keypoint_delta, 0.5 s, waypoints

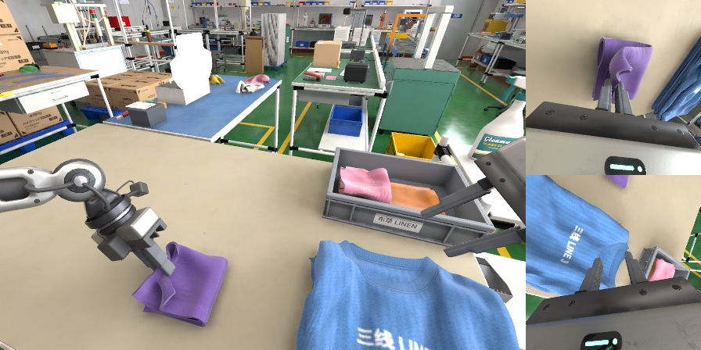R 234 233 216, -49 82 28, -29 -46 84, 40. L -182 395 271, 44 89 -11, 86 -46 -21, 8. Base. Head 20 34. Camera 447, 0 57 82, 100 0 0

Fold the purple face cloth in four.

R500500500 L493508502501498500509495498 B500500500
